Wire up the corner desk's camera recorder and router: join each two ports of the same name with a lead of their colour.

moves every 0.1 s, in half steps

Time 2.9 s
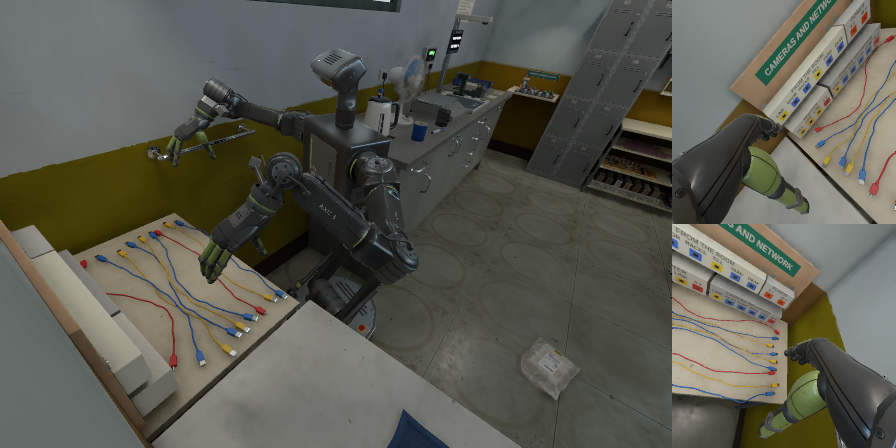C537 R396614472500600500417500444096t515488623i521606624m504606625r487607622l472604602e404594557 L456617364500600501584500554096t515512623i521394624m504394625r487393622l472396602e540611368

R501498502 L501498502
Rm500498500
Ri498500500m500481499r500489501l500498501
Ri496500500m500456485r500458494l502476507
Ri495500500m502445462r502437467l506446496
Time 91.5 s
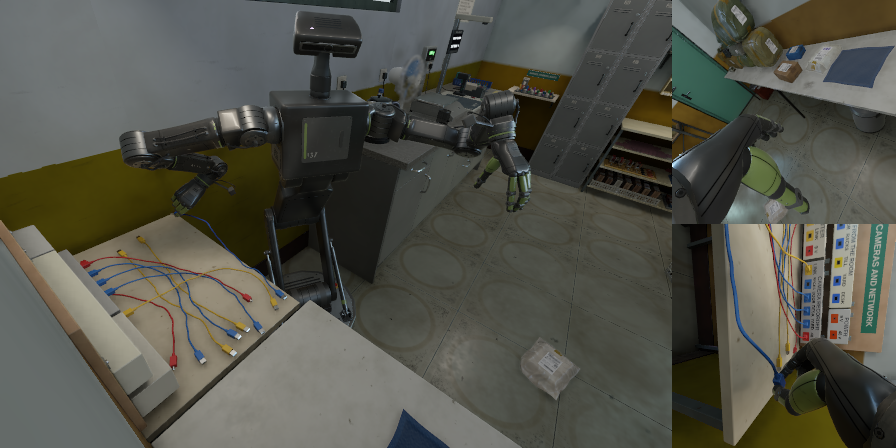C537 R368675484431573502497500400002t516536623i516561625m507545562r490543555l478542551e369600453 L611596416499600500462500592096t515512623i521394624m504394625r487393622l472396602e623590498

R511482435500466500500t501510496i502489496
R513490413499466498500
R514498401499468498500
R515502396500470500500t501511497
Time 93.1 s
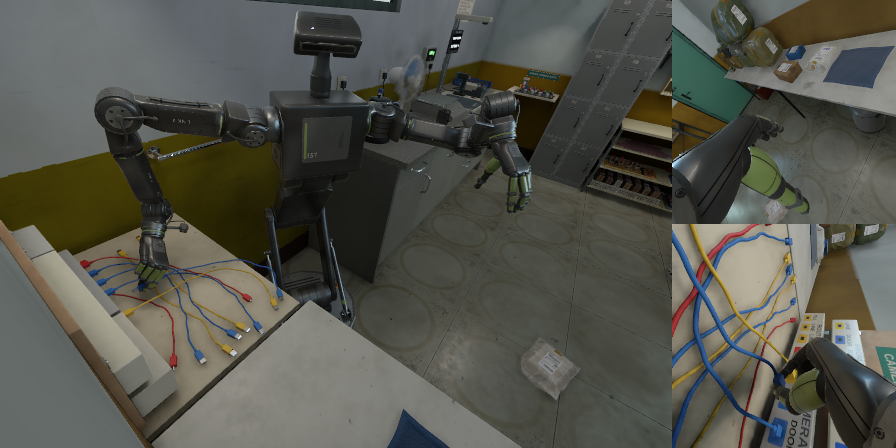C537 R376679395456573448577501436001t515537623i516560625m507545562r490543555l478542551e376566433 L611596416499600500462499592096t515512623i521394624m504394625r487393622l472396602e623590498

R478514467499486498500
R486508487
Rt504523490i504477490
Rt503515495i503485495
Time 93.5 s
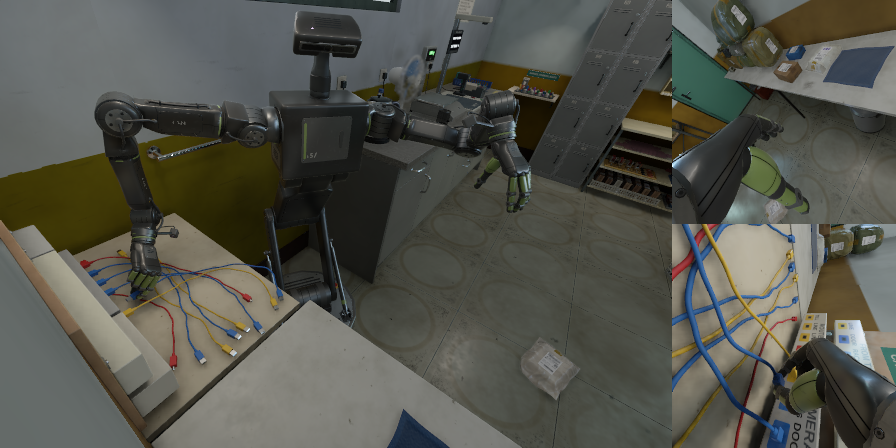C537 R374681392459573446580500439001t515537623i522560625m507545562r490543555l478542551e375569434 L611596416499600500462499592096t515512623i521394624m504394625r487393622l472396602e623590498

Rt503512496i500487495
Ri496485494
Ri499486495
hold
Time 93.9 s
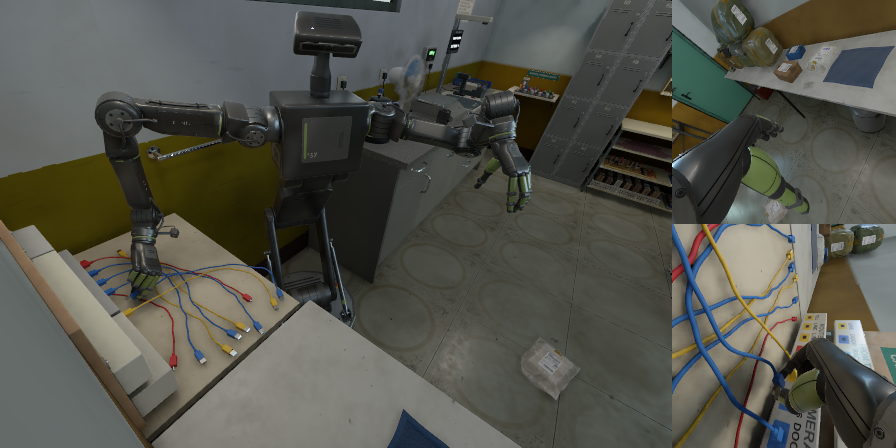C537 R374681392459573446579500439002t517536623i516561625m507545562r490543555l478542551e375569434 L611596416499600500462499592096t515512623i521394624m504394625r487393622l472396602e623590498

R503496503
hold
hold
R498496501
R489494491499498502500
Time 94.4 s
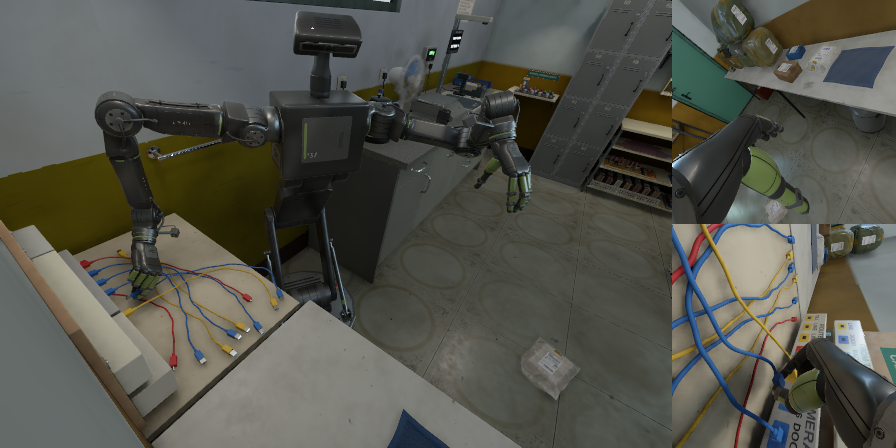C537 R374681392459573446579500439002t517536623i516561625m507545562r490543555l478542551e375568434 L611596416499600500462499592096t515512623i521394624m504394625r487393622l472396602e623590498

R482492480499496504500
R479492477499496502500
R482494480
R488496487t500514495i502487496
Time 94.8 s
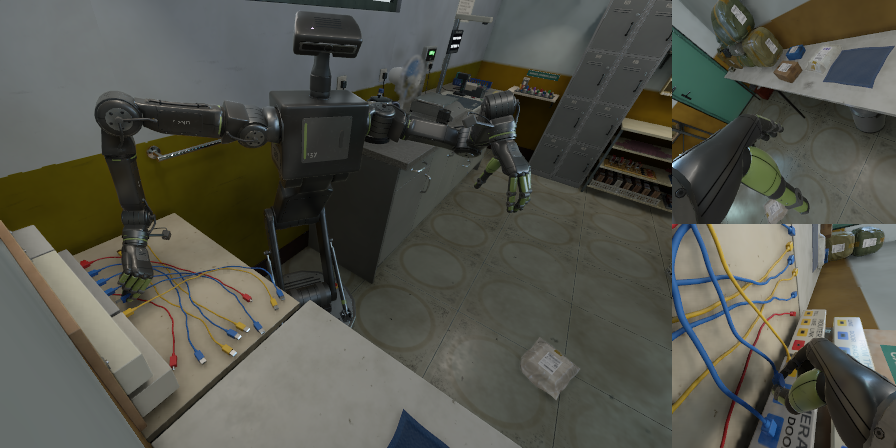C537 R370680387459572445581501441002t517536623i516561625m507545562r490543555l478542551e375568434 L611596416499600500462499592096t515512623i521394624m504394625r487393622l472396602e623590498

R493496491
R495496495
R495496495
R495498495
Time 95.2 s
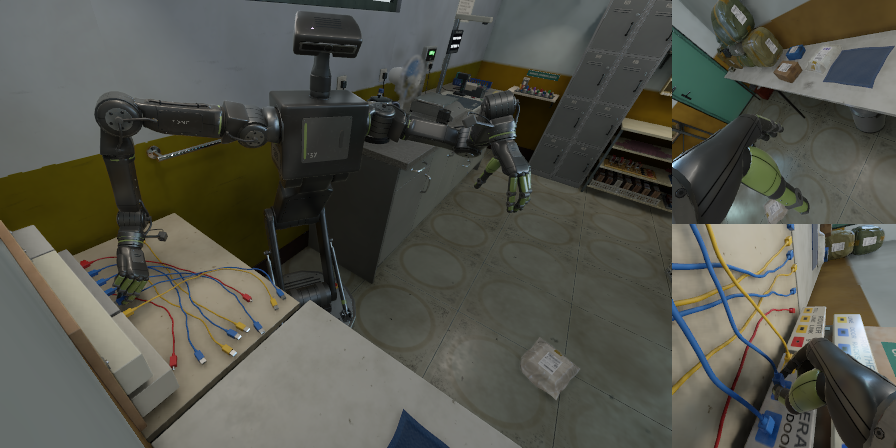C537 R368680385459572445581501441002t517536623i515561625m507545562r490543555l478542551e375568434 L611596416499600500462499592096t515512623i521394624m504394625r487393622l472396602e623590498

R495498495
Rt501515495i503484495
Rt500518493i503481493
Rt501521491i504477490
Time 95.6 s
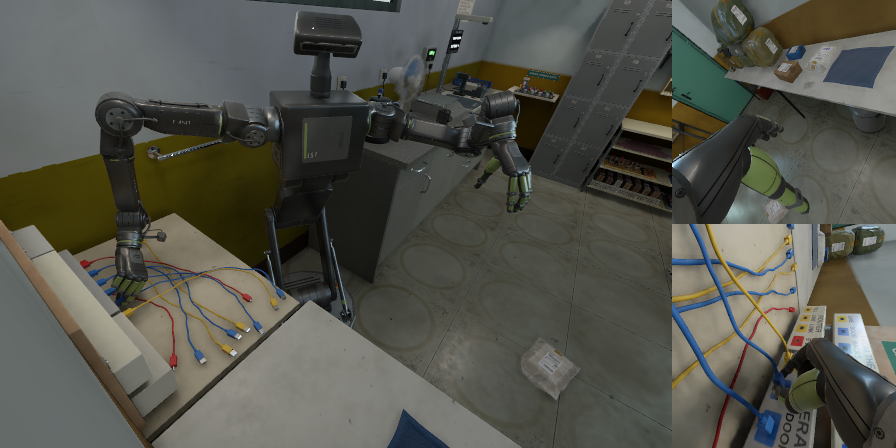C537 R368680385459572445581501441001t517537623i516562625m507545562r490543555l478542551e375569434 L611596416499600500462499592096t515512623i521394624m504394625r487393622l472396602e623590498

Rt501523489i505474488
R498498499499500502500t502528486i506470485
R496498501497498503500t502529485i506469484
R495500504497494503500
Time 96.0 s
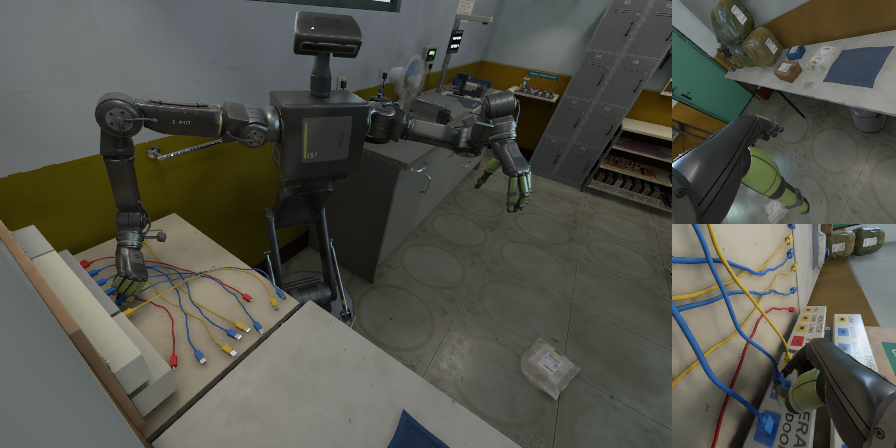C537 R368680385459571444581501442001t517538623i516561625m507545562r490543555l478542551e375569434 L611596416499600500462499592096t515512623i521394624m504394625r487393622l472396602e623590498

R492500500
R490498494
R490496493
R488498493
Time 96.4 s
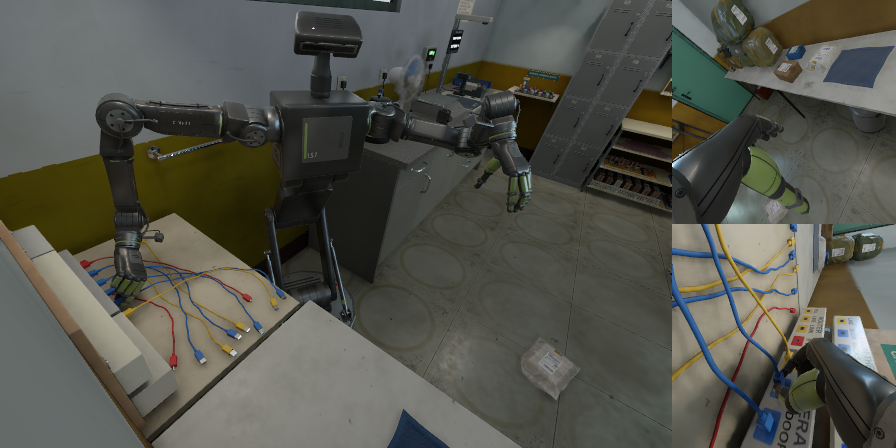C537 R367680384459571442583501444000t517538622i516562625m507545562r490543555l478542551e375569434 L611596416499600500462499592096t515512623i521394624m504394625r487393622l472396602e623590498

hold
Rt501527486i506467484
hold
hold
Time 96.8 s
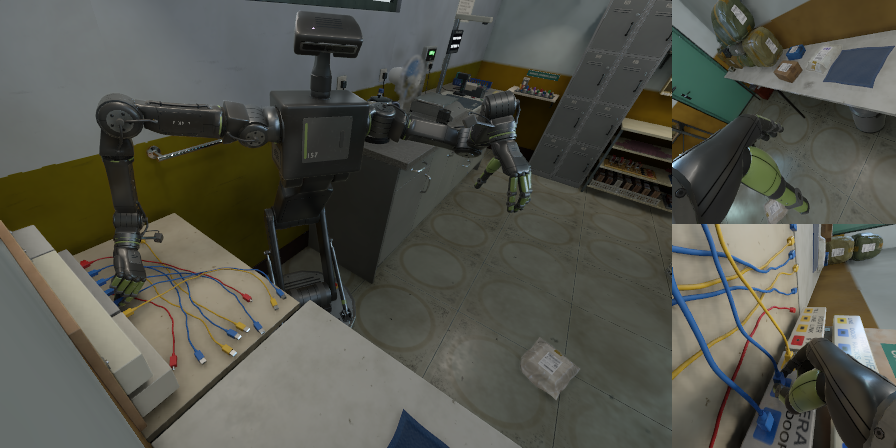C537 R367680384460571442583501444000t517538622i515562625m507545562r490543555l478542551e375570434 L612596416499600500462499592096t515512623i521394624m504394625r487393622l472396602e623590498

hold
R490498494499500502500
R488500493500498506500t501528486i507466483
R485500492503492510500
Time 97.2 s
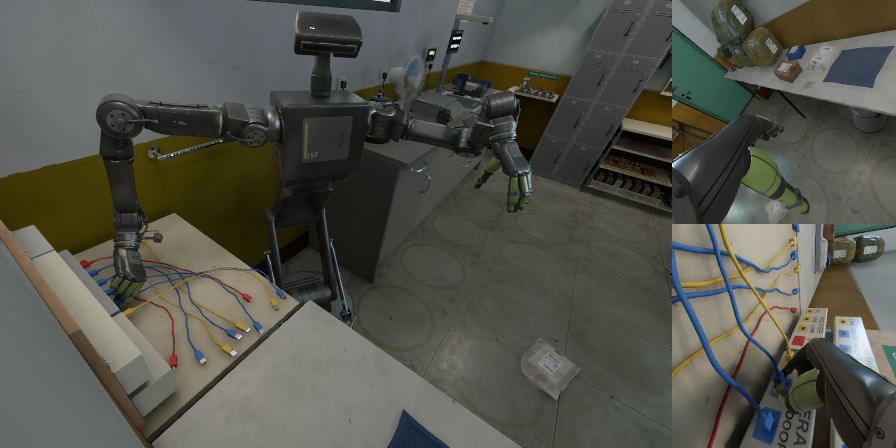C537 R366680384459570442584503445000t517538622i515562625m507545562r490543555l478542551e375570434 L612596416499600500462499592096t515512623i521394624m504394625r487393622l472396602e623590498

R482498488508486514500
R482498486508486514500
R479498485508486514500
R477500484506488513500
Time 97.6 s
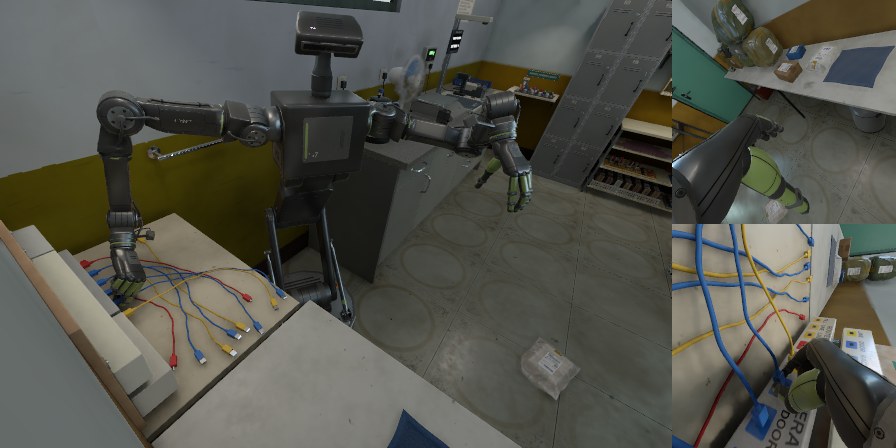C537 R366680384460571442589514456000t520539622i515562625m507545562r490543555l478542551e376568433 L612596416499600500462500592096t515512623i521394624m504394625r487393622l472396602e623590498

R477500484505492511500t500527486
R479500483502496508500
R481502483499500504500
R488504493495510495500
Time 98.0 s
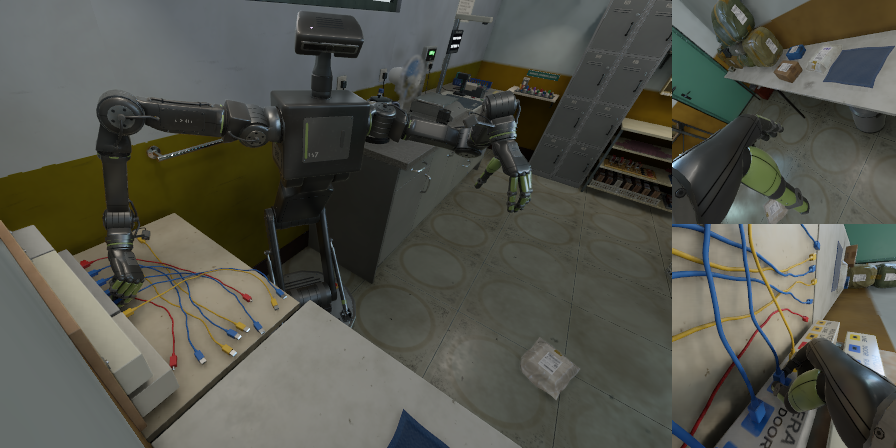C537 R365680383460570442589517459000t520539622i515562625m507545562r490543555l478542551e376567433 L612596416499600500462500592096t515512623i521394624m504394625r487393622l472396602e623590498

R491502496488520487500
R493502498487524483500
R494502500487524485500
R494500500491516490500t502528486
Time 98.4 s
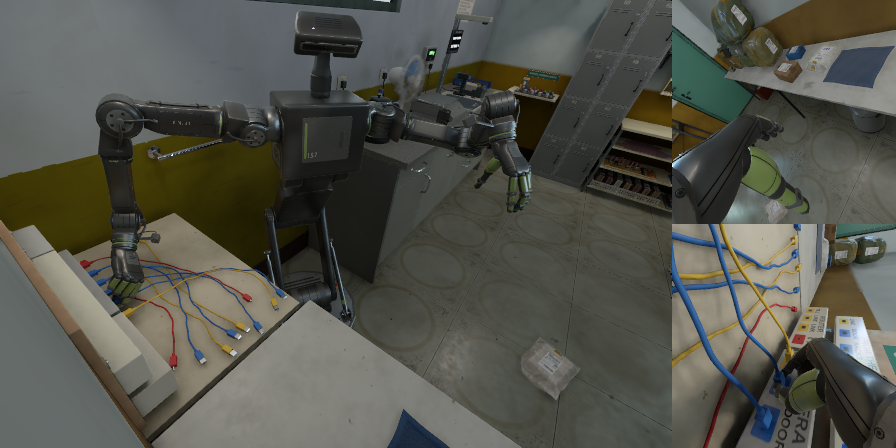C537 R365680383459570442583502444000t517538622i515562625m507545562r490543555l478542551e375570434 L611596416499600500462499592096t515512623i521394624m504394625r487393622l472396602e623590498

hold
hold
hold
Li499500500m500507500r500502500
Rt505529485 Li497500500m500533494r500520501l501508504
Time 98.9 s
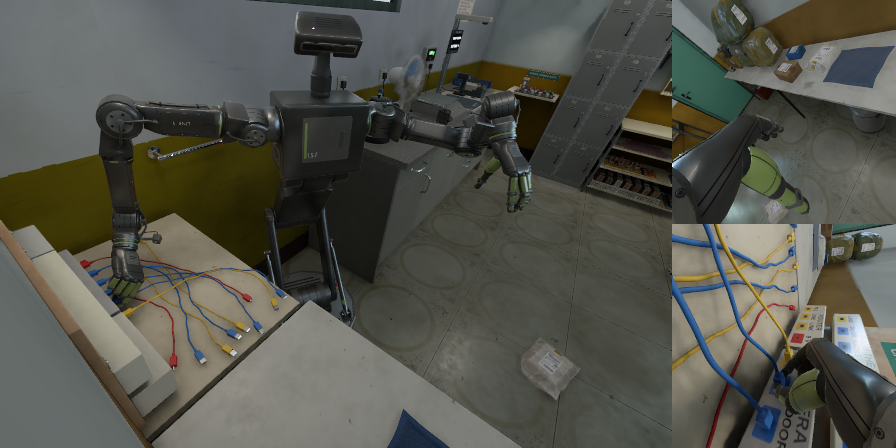C537 R366680383459570442583501443000t517538622i515562625m507545562r490543555l478542551e375570434 L611596416499600500462499592096t515512623i520394624m504399625r487395622l472396602e623590498

Li495500500m501555473r501551487l503537506
Li495500500m502550457r502562457l507561486
Lm502527461r502541448l506552460
Lr502514463l504526456
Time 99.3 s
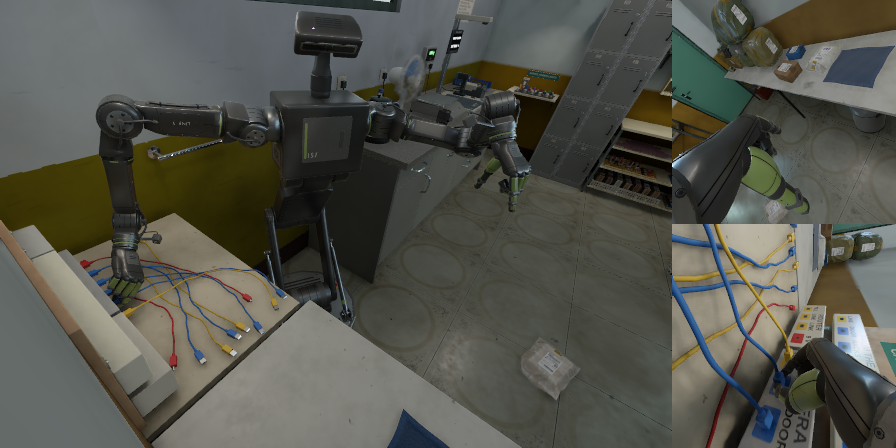C537 R366680383459570442583501444000t517538622i516562625m507545562r490543555l478542551e375570434 L611596416499600500462499592072t515512623i515395624m506456581r489460576l479461578e623590498

Lm500502493r501501487
Lm500500495
Lr500500498l501500498
Rt506529485i507467484 Ll501500498
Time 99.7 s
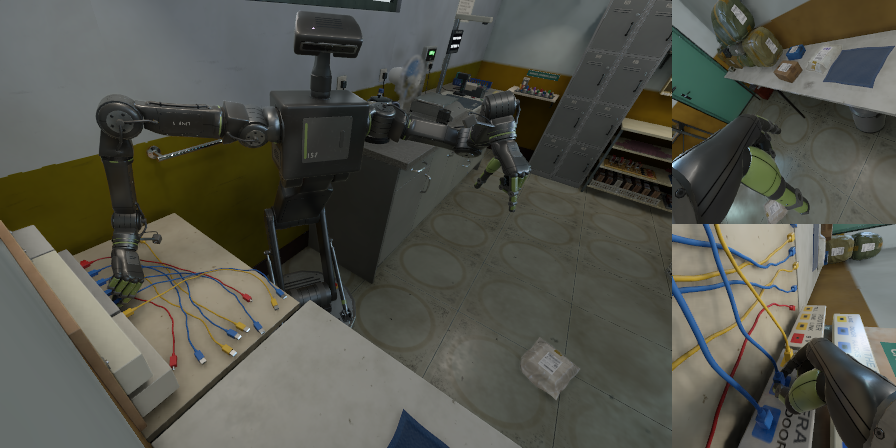C537 R366680383459570442583501444000t518538622i515562625m507545562r490543555l478542551e375570434 L611596416499600500462499592072t515512623i515395624m506456575r490460568l479462562e623590498

Lr500500498
Lr500500498l500500498
hold
Lr500499499
Ll500499499
hold
hold
hold
Rt507529485i507468484
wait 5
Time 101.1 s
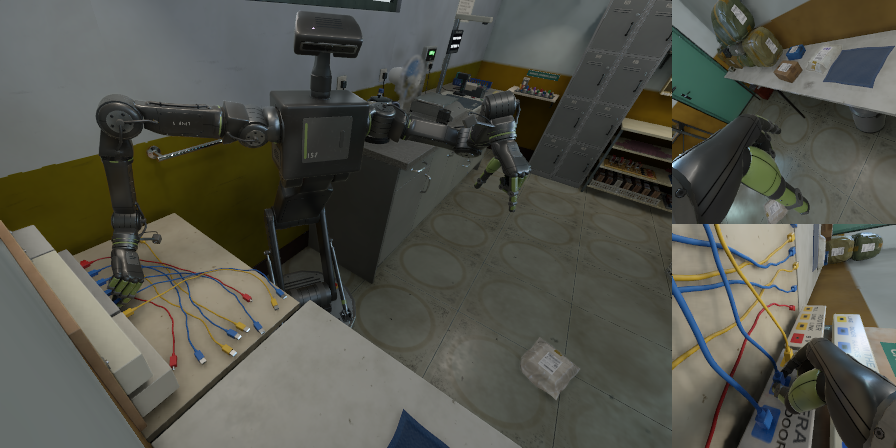C537 R365680383459570442583501444000t519538622i515562625m507545562r490543555l478542551e375570434 L611596416499600500462499592072t515512623i515395624m506456575r490460566l479461560e623590498

hold
hold
hold
Rt507530484
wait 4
R496498501t505519492i504480493
R499498502t501503499i501496499
R499498502t500498500i499502500
R502498506t500497500i499504500
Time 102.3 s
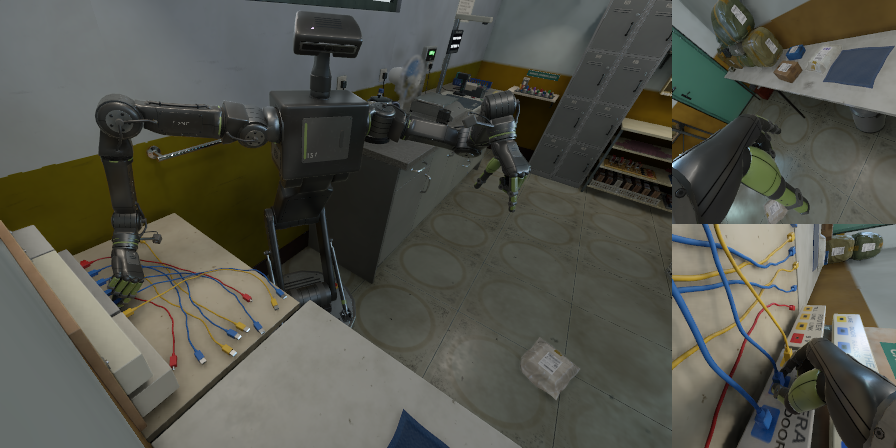C537 R366680383459570442582501443003t519537623i516563626m507545562r490543555l478542551e375570434 L611596416499600500462499592072t515512623i515395624m506456575r490460566l479461560e623590498

R511488516t500497500i499503500
R523476529
R541466543500498500500t500497500m500500501
R559458546500494500500t498495501i500499500m500499505r500499502l500499501
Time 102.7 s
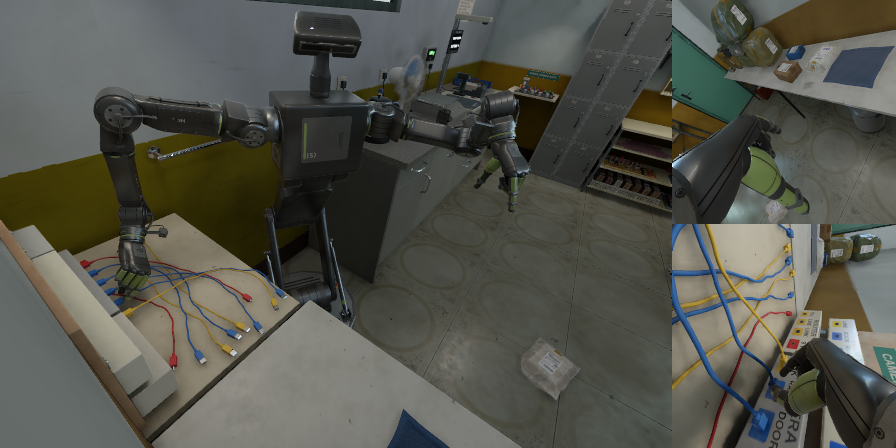C537 R370676389459570442583501444007t519533623i515566626m507545562r490543555l478542551e376564433 L611596415499600500462499592072t515512623i515395624m506456575r490460566l479461560e623590498

R576454526500488500500t497495501m500499506r500498506l501498505
R587454505500482500500t497496501i500500499r500498504l501497505
R592456493502478499500i500501500m499498505r500498506l501499506e526456489
R594456488502478499500i500501500m499498504r500499505e528458488
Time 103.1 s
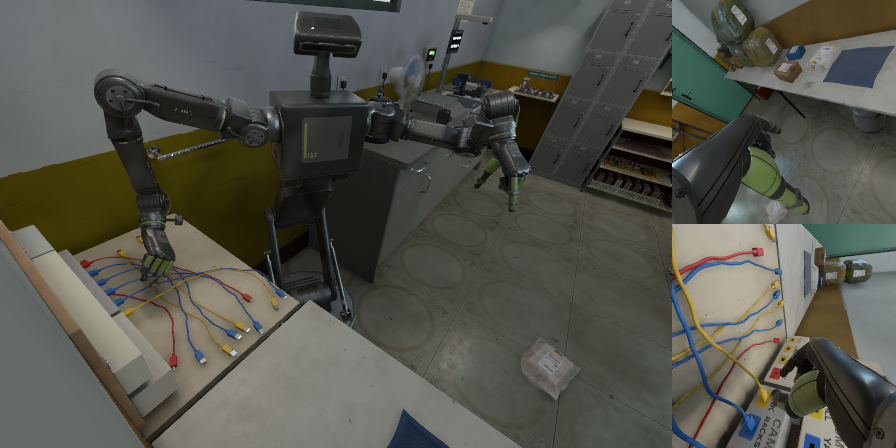C537 R389666391466570437589502454011t516528624i515566625m507543569r490541561l479539556e381554431 L611596416499600500462499592072t515512623i515395624m506456575r490460566l479461560e623590498

R594456488502478499500m500499504r500499505e525460493
R594456488499478498500m500500502r500500502l500500502e524462495
R592458489499476498500m500501502r500500501
R592458489502476499500
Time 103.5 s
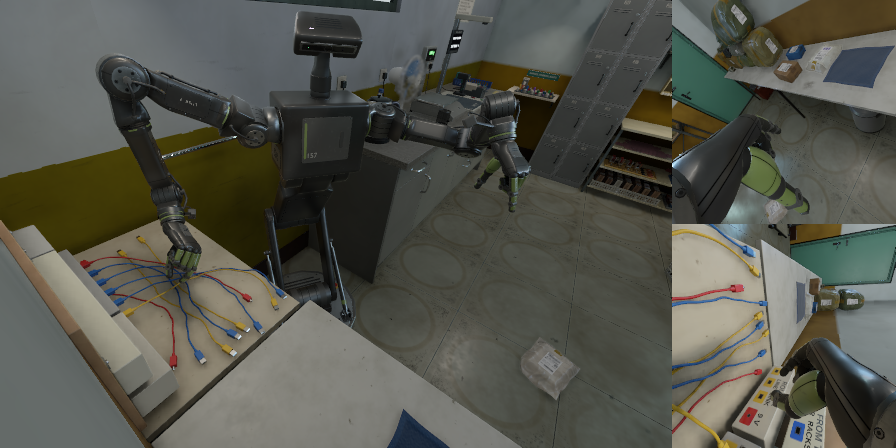C537 R410657388478571433595502470012t515528624i515567625m506542573r490540566l478539559e387545430 L611596416499600500462499592072t515512623i515395624m506456575r490460566l479461560e623590498

R592456489502478499500t500499501
R592456489501478498500m500501501e526468497
R592456489501476498500e529470494
R592458489502476499500e529472494
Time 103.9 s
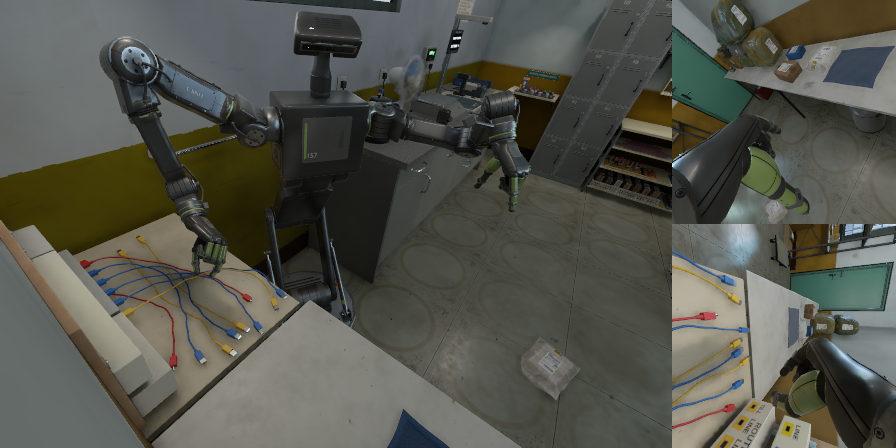C537 R431647384490572431599501487013t515527625i515567625m506543574r490540566l478539559e393538430 L611596416499600500462499592072t515512623i515395624m506456575r490460566l479461560e623590498

R592458489502478499500
R592458489499478498500e507490504
R592458489499476498500e506494500
R592458489501476498500e507496494
